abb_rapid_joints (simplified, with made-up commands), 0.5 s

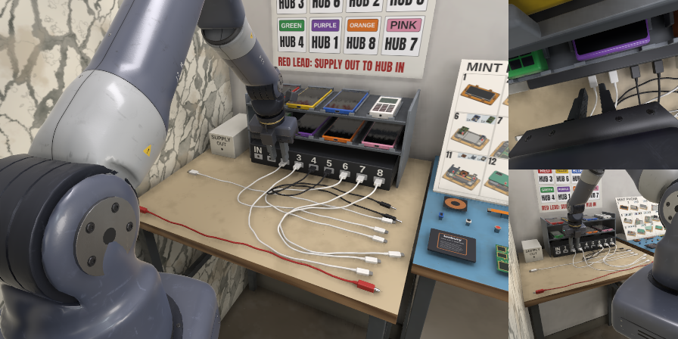R joints 17 60 69 -3 33 8, 642 -184 58, 28 -12 -95, -38 -93 0, 24. Torso joints 520. Base. Camera -161 -204 471, 87 10 -49, 7 -100 -7
MoveAbsJ [16.9,59.5,69.3,-3.3,33.5,7.6], v10, fine, tool0;
g_MoveTo 23.7;
Set_torso [520.0];
Set_base [0.0,0.0,0.0];

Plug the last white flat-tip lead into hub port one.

MoveAbsJ [16.2,53.7,75.7,7.6,33.9,-19.7], v100, fine, tool0;
g_MoveTo 27.7;
Set_base [0.1,0.0,0.0];
